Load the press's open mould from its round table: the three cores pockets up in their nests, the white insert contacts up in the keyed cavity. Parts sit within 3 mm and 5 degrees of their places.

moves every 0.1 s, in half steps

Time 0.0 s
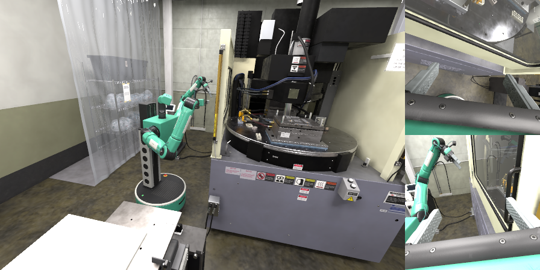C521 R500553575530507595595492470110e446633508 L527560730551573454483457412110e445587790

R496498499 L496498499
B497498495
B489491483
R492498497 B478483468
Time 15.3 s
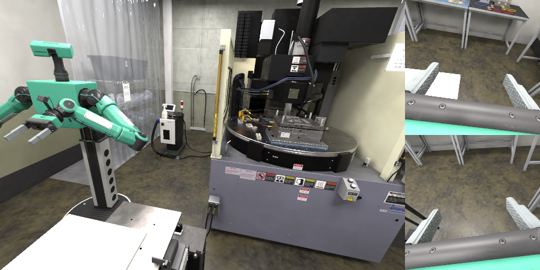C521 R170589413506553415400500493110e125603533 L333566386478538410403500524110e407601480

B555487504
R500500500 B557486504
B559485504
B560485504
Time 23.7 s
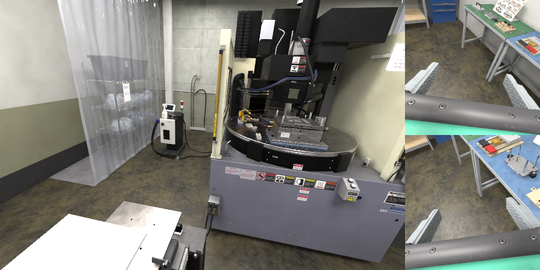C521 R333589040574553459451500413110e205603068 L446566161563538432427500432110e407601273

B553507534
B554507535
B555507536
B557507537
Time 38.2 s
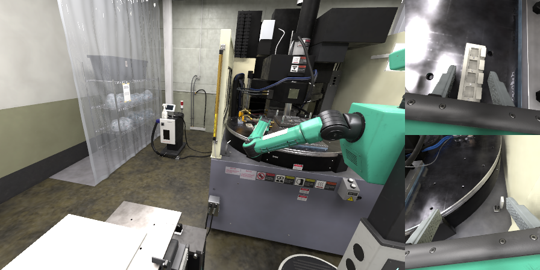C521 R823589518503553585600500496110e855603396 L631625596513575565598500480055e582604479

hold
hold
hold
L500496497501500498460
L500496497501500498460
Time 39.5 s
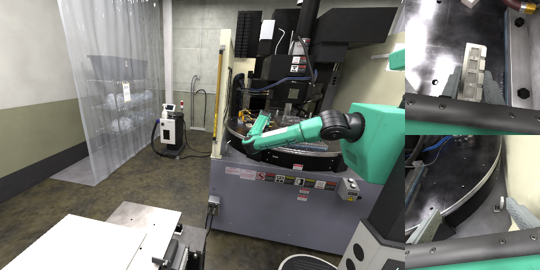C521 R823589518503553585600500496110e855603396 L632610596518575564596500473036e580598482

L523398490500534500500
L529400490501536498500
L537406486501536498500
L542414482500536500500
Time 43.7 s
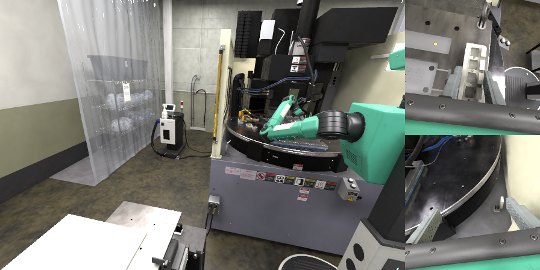C521 R823589518503553585600500496110e855603396 L706583566568572487480501402036e617592513

L497506498
L500504497
L500504497
L500504497
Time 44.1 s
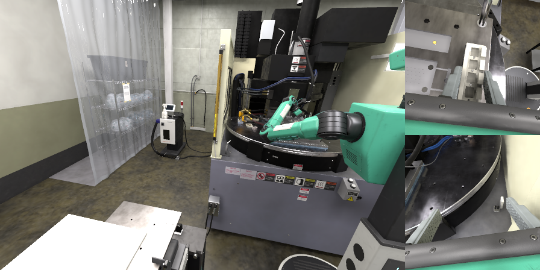C521 R823589518503553585600500496110e855603396 L706584566567573487480501402036e617593513

L498506499
hold
hold
hold
L498498499500500500500
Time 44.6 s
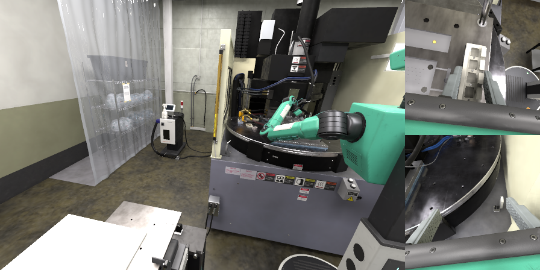C521 R823589518503553585600500496110e855603396 L706584566567573487481501402036e617593513

hold
L497498498
hold
L497498498500500500516
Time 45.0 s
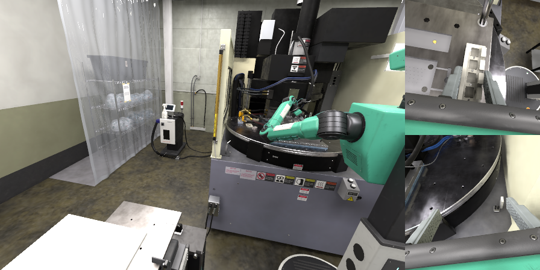C521 R823589518503553585600500496110e855603396 L706584566567573487481501402036e617593513

R492502501 L498500499
R482508506497500500500 L500502497501500498500
R468520515492500504500
R451532523488500506500 L497498498
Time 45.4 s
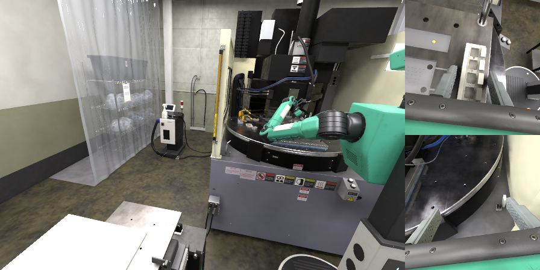C521 R819592520502555583600501496110e854605401 L706585566568573488481501402052e617593512

R442538528485500509500 L496486499
R438540530483500509500 L497472500
R442538525484500508500 L493446499500498500500
R450534521488500506500 L486422499499494502500
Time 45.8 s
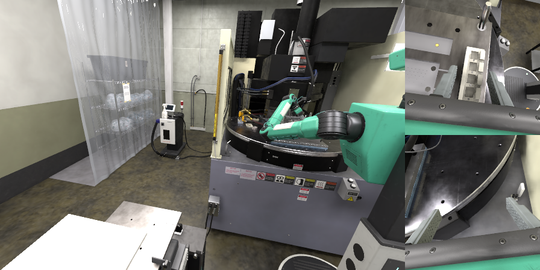C521 R807601527499565576600507496110e848612415 L705579566568573488481501402052e617590514

R460524514491500505500 L465418503498484503500
R475514509 L440434508495472506500
R488504503497498500500 L429452510492466507500
R493500499 L425462507494464508500
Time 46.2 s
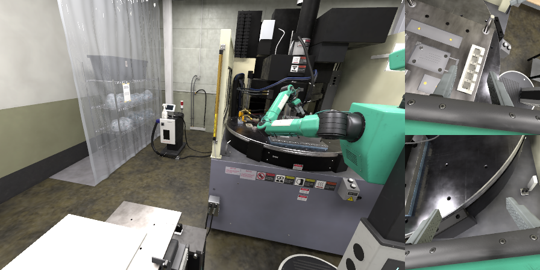C521 R801605530497569573600509496110e844615421 L694564568566575498500497400052e610581515

R498498499500500500500 L428470507495466509500e462484487
L429472505495464509500
L435474502495464506500
L434472499497464508500e445466479
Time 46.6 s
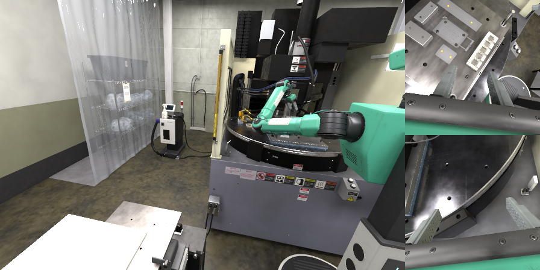C521 R800605530497569572600509496110e844615422 L678558570560579512528494404052e600577511

L436476497497464508500e442458477
L437476496498464506500
L441476494499464507500
L444478494499464507500
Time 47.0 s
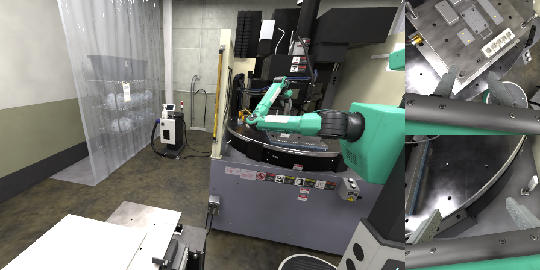C521 R800605530497569573600508496110e844615422 L664553569550582527554494416052e589570506

L445478492499464507500
L446478490499466507500
L447478489502464507500e469474478
L452480487502464507500e463466473
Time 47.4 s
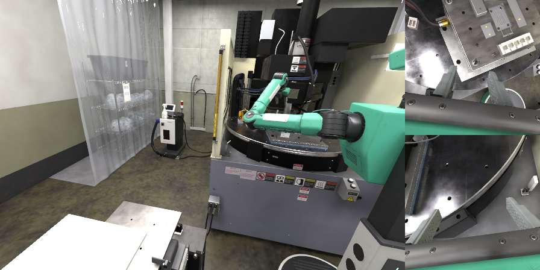C521 R800605530497569573600509496110e844614421 L653548568537585539575498434052e582565501

L450480486503464505500e469470475
L453482485503464505500e478482483
L454484487505464507500e481484485
L457486486505464507500e476472479
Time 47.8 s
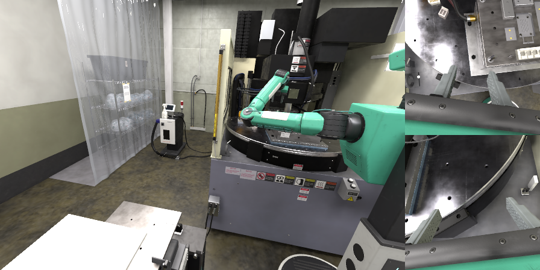C521 R800605530497569573600508496110e844615422 L642545565521584549591503458052e575560495

L457486484506464505500e477472477
L457486481508464506500e482482481
L457490481508464506500e487486484
L458492482508464506500e480476477
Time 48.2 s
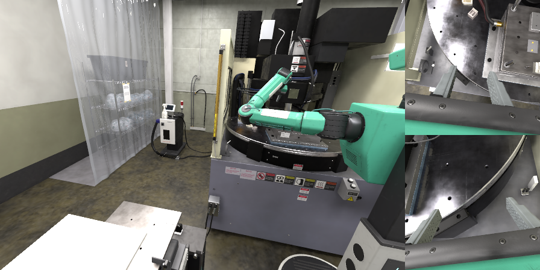C521 R800605530497569573600508496110e844615422 L632542562502582557599508485052e570555490

Re499502502 L460496483508464506500e482480478
R500500497 L458496482511466506500
L457500481511466506500
L456502478511464506500
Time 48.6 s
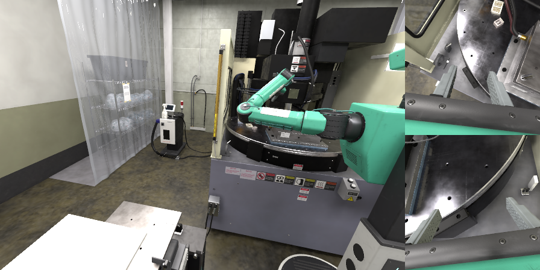C521 R800605530497569573600508496110e844615422 L622542558482577561598512513052e566552485

L455508477511464506500
L453510475512466507500
L450516476512466507500
L449520475511466506500
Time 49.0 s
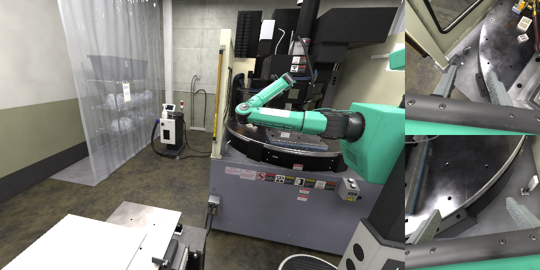C521 R800605530497569573600509496110e844615422 L612545554463570560591514540052e563552479

L449524475509468507500
Re500500503 L455524477508470506500e484494472
L467520481506478505500e487490477
L478512485505486504500e491496485
